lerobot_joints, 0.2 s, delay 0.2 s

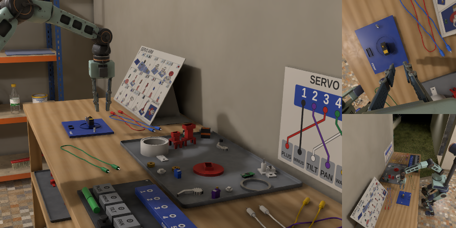R joints -46 44 -27 72 23 67 114, 546 317 118, 0 5 -100, 99 -12 0, 29. Torso joints 289. Base. Camera 95 -1373 540, 39 88 -25, 91 -40 1
{"j1.pos": -46.4, "j2.pos": 44.3, "j3.pos": -27.2, "j4.pos": 72.5, "j5.pos": 22.8, "j6.pos": 66.9, "j7.pos": 114.2, "grip.pos": 21, "t1.pos": 288.8, "forward.pos": 0.0, "left.pos": 0.0, "turn_left.pos": 0.0}

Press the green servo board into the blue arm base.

{"j1.pos": -34.4, "j2.pos": 40.1, "j3.pos": -27.3, "j4.pos": 79.1, "j5.pos": 29.2, "j6.pos": 62.0, "j7.pos": 108.3, "grip.pos": 23, "t1.pos": 288.8, "forward.pos": -0.2, "left.pos": 0.0, "turn_left.pos": 0.0}
